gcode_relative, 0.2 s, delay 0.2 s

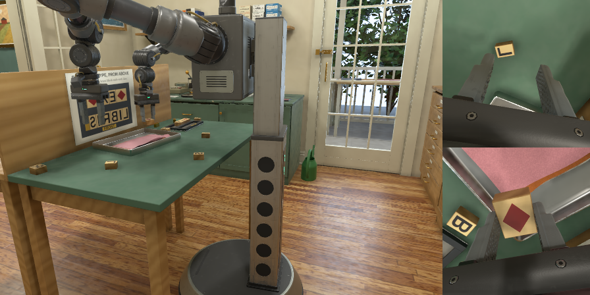R 497 -172 92, 0 0 -100, 60 80 0, 39. L 431 320 183, 0 0 -100, 100 1 0, 51. Base. Camera -250 1198 384, 26 -93 -28, -96 -26 -1

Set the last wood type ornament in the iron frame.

T1 G91 G1 X-6.3 Y-28.5 Z-2.2 A-0.4 B-0.1 C-7.7 S36.4
